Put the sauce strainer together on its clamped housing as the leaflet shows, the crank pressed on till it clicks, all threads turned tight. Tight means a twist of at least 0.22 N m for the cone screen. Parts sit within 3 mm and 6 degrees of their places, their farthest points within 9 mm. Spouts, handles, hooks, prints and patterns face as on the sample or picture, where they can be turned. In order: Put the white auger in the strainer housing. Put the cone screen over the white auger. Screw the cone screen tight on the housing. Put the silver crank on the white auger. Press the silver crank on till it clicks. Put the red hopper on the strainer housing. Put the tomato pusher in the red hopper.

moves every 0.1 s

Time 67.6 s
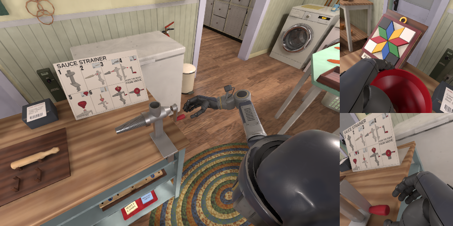C545 R524630379422547458453500588044t515517624i521576625m504576625r488577622l472579609e577617303 L334598321507567574600499491096t517519619i522387621m503387622r487394622l472396602e407615248

L555484514502507499500e512510499
L555486515501507499500e513508501
L555486515501507499500e513507503
L555487515502507499500e512506504
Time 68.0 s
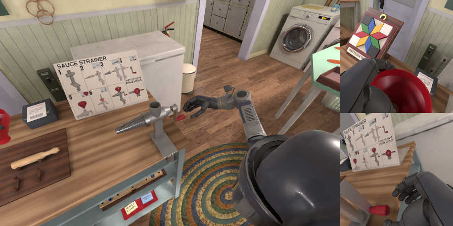C545 R524630379422547458453500588044t515517624i521576625m504576625r488577622l472579609e577617303 L358591327515564575598499481096t517520619i522387621m503387622r487395622l472396602e413619249

L555488515502507499500t497490502i499517505m502508501
L556488515501507499500
L556489515501507499500
L556489515502507499500
